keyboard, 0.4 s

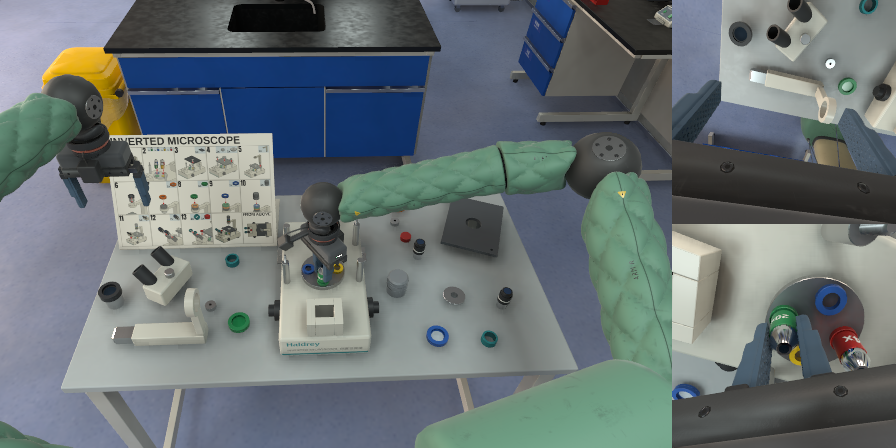R -15 833 679, 0 100 0, -59 0 81, 24. L -417 611 671, 0 100 0, 100 0 6, 110. Camera 950, 1 71 71, 100 -2 0

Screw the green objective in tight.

R> e46 x6
